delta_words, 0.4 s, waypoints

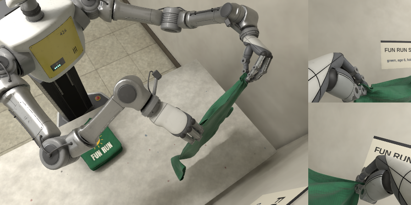R 141 623 230, 57 82 -8, 60 -48 -64, 0, tips 20 56 130, 25 65 137, 5 58 134, -11 54 132. L 344 622 430, -27 61 -75, -54 55 64, 0, tips 17 -43 135, 26 -57 136, 5 -53 136, -12 -52 132. Base. Camera 1165, 3 89 46, 100 -3 0

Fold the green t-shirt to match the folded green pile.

R right 35 down 33 near 35 tipaway 0t502525485i496471487m500491495 L right 35 down 32 near 36 tipaway 0t506459476i494525488m500514492r500500500
